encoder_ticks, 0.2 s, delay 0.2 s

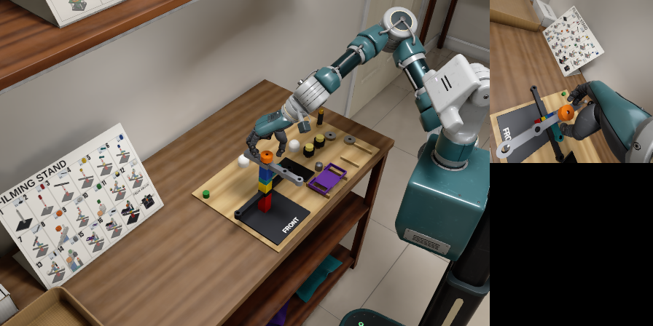R joints 126 33 -115 116 82 -53 62, 504 11 255, 1 -1 -100, 89 45 0, 48, tips 15 15 124, 24 78 125, 6 78 125, -10 40 66, -22 39 60. Torso joints 660. Base. Camera 53 933 1179, 36 -63 -69, -87 -50 1
3481,2426,739,3370,2977,1445,2748,48,15,15,124,24,78,125,6,78,125,-10,40,66,-22,39,60,660,0,0,2048

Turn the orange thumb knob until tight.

3308,2504,907,3267,3231,1459,2076,48,15,15,124,24,78,125,6,78,125,-10,40,66,-21,39,60,659,0,0,2048
